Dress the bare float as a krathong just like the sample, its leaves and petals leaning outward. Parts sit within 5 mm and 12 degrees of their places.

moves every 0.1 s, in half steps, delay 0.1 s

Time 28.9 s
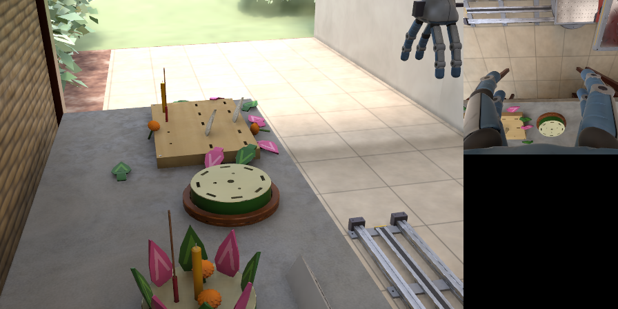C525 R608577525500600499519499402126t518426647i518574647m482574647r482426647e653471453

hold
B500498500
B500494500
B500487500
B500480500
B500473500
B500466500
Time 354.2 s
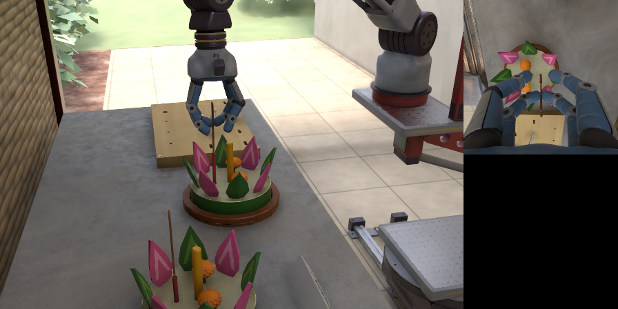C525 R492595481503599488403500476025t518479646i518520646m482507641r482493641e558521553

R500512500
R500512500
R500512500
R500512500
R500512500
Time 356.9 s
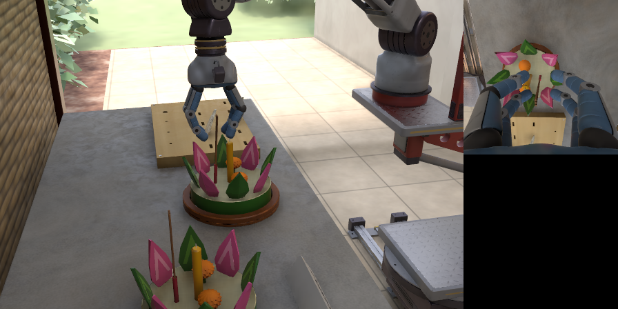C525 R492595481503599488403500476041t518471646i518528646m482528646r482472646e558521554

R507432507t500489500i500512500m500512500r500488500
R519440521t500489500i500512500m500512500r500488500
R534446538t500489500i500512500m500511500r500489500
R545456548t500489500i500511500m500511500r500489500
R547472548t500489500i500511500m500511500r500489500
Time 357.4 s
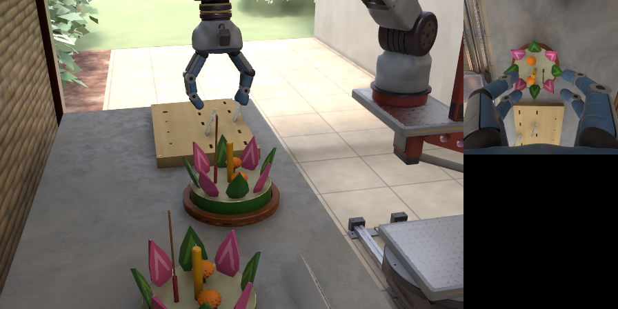C525 R497579486502599487403499476076t518454647i518546647m482545647r482455647e565508560

R538482541t500490500i500511500m500511500r500489500
R526490528
R514496514
hold
hold
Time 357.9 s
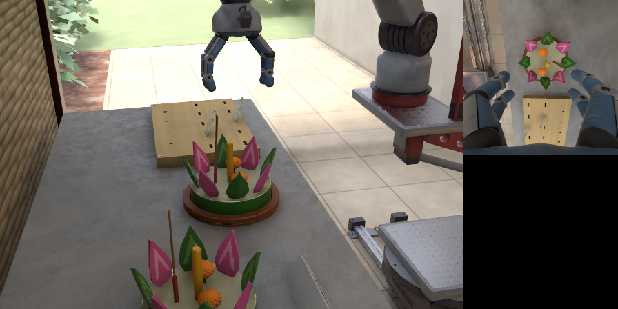C525 R504576493502599487403499476100t518442647i518558647m482557647r482443647e571500565

R500500500
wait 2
R493504493t500507500i500497500m500497500r500503500
R486512484t500510500i500493500m500493500r500507500
R473522467498502500500t500512500i500490500m500490500r500510500
R465530456496504499500i500489500m500489500r500511500
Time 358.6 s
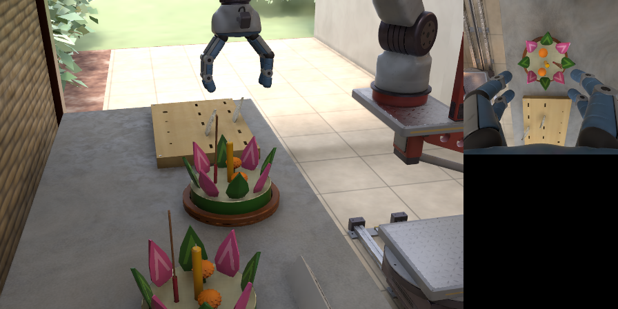C525 R503577491503599488403500476087t518450647i518553647m482553647r482447647e568504563

R459532451496506497500i500489500m500489500r500511500
R465530456t500503500i500489500m500489500r500511500
R475520468498504500500t500504500i500489500m500489500r500511500
R485512479t500506500i500488500m500488500r500512500
R493504491t500508500i500488500m500488500r500512500
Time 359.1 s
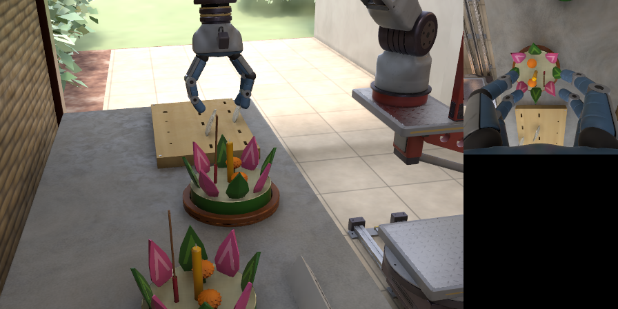C525 R494584481503599486402500480062t518458647i518537647m482536647r482464647e560517555

Rt500509500i500488500m500489500r500511500
Rt500510500i500495500m500495500r500505500
Rt500511500i500496500m500496500r500504500
Rt500502499i500496499m500496499r500504499
Rt500506498i500486497m500486497r500514497
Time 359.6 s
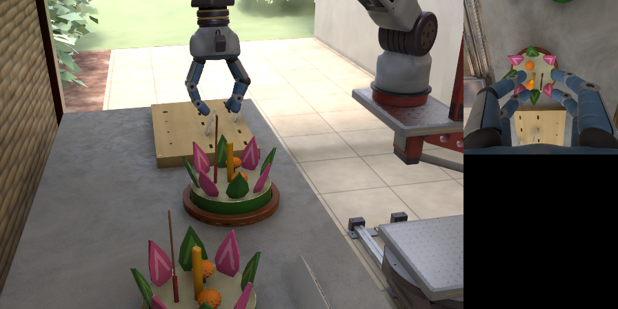C525 R494584480503599485402500480035t518473647i518525647m482525647r482476647e560517555

Rt500503500i500499500m500499500r500501500
Rt500503500i500497500m500497500r500503500
Rt500501501i500506501m500506501r500494501
R500504500i500502501m500502501r500498501
R500510500i500499500m500499500r500501500
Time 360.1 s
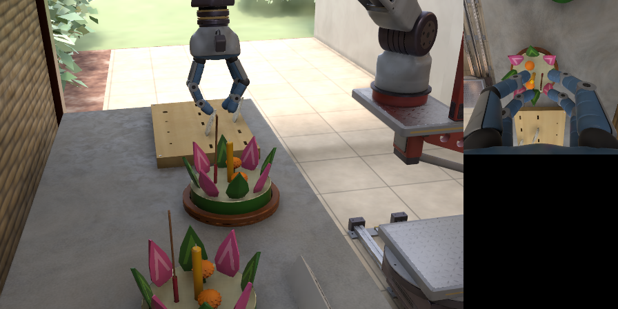C525 R494584480503599485402500480028t518477646i518520646m482520646r482480646e560517555

R498522498t500505499i500491498m500491498r500509498
R498536498t500502500i500501500m500501500r500499500
R500546498i500503501m500503501r500497501
R500548500
R500546500
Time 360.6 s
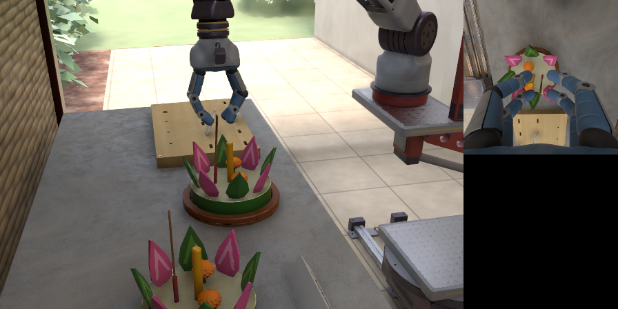C525 R494592480503599485402500480025t518479646i518520646m482520646r482480646e559519554

R498542500
R500530500
R500520500
R500510500
hold
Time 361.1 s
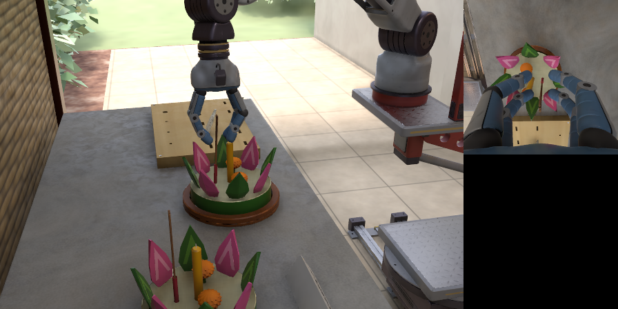C525 R493600480503599485402500480026t518479646i518521647m482521647r482479647e559520554

hold
hold
Rm500491498r500509498
Rm500490497r500510497
Rm500490497r500510497
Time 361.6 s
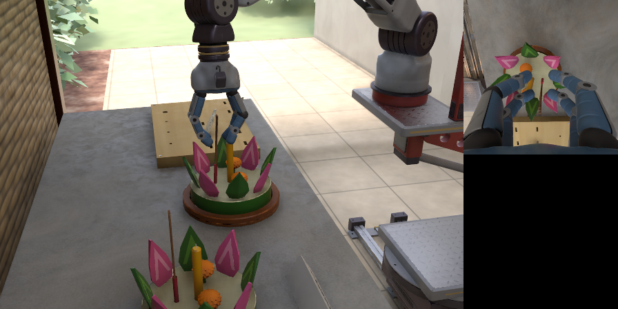C525 R493600480503599485402500480026t518479646i518521647m482514645r482486645e558520554

Rm500490496r500510496
Rm500490496r500510496
Rm500491495r500509495
Rm500491495r500509495
hold
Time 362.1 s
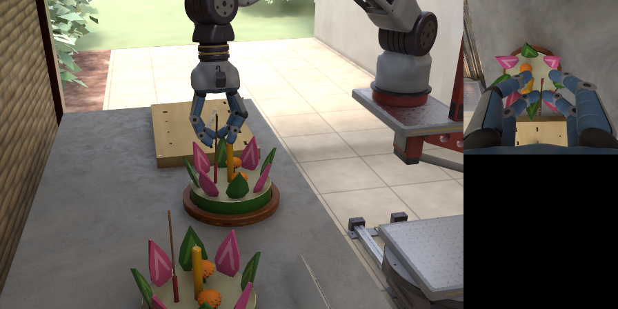C525 R493600480503599485402500480026t518479646i518521647m482507642r482493642e559520554

hold
R498500502
R495500505
R493500505
R493500505
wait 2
